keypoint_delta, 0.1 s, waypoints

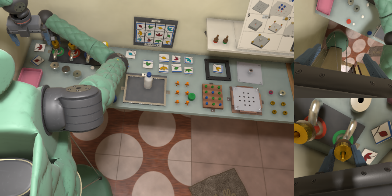R -490 1308 1081, 0 100 0, -82 0 -57, 42. L -407 853 707, 0 100 0, 99 0 11, 110. Camera 2200, 5 88 48, 100 -6 0

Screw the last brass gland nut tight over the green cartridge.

R500499500501501461498501540 L500500500500500500500500500
